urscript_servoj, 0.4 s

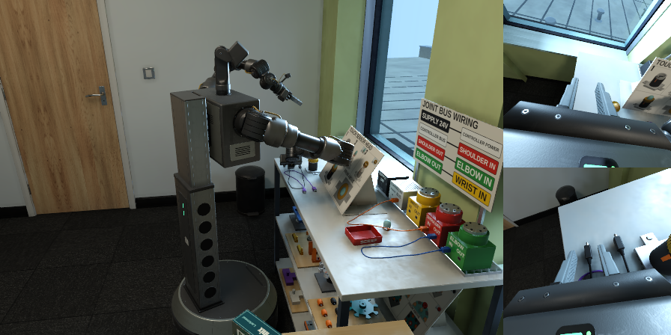R joints 68 21 -103 116 -19 -42 -95, 449 73 827, 37 69 -62, 88 -47 0, 40. L joints 126 44 -110 128 -49 -24 -34, 580 179 1130, 74 -35 -58, -42 -91 0, 33. Torso joints 696. Base. Camera -636 -1523 1601, 44 82 -38, 88 -48 -2
servoj([1.1859, 0.3643, -1.7928, 2.0216, -0.3242, -0.7255, -1.6575]) # right
rq_move(163) # right
servoj([2.1904, 0.7701, -1.9267, 2.2279, -0.8571, -0.4126, -0.5938]) # left
rq_move(179) # left
set_torso([0.696])
set_base([0.000, 0.000, 0.0000])

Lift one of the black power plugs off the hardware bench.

servoj([1.1634, 0.3451, -1.7961, 1.9788, -0.2979, -0.7137, -1.6913]) # right
set_base([0.000, 0.000, 0.0006])
